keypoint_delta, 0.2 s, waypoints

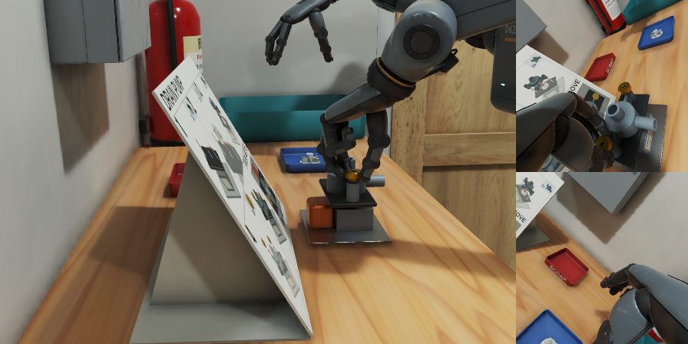R 88 108 1290, 0 100 0, -98 0 -19, 96, tips 17 -13 122, 29 106 123, 6 107 125, -18 107 121. L 136 232 845, 0 100 -1, 77 0 -64, 17, tips 16 -29 123, 25 -62 124, 6 -63 124, -13 -42 57. Camera 341, 0 27 96, 100 2 0

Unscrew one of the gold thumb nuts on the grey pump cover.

R500500501500501498500500499 L499501501493501521506500480t504483495i499508498m500507498r500499499
